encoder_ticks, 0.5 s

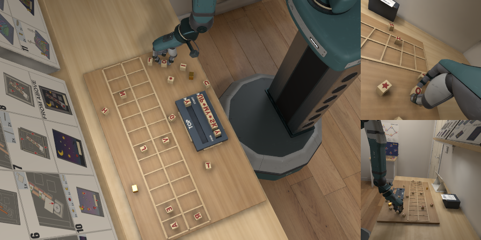R joints 21 60 119 -36 11, 508 -151 41, 5 10 -99, 87 -50 0, 7, tips 15 31 124, 16 63 126, 7 44 71. Torso joints 779. Base. Camera 753 526 1206, -17 -35 -92, -92 38 2
2289,2728,3405,1634,2172,7,15,31,124,16,63,126,7,44,71,779,0,0,2048

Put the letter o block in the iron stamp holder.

2275,2685,3454,1614,2273,0,17,35,123,16,59,125,7,44,71,778,0,0,2048
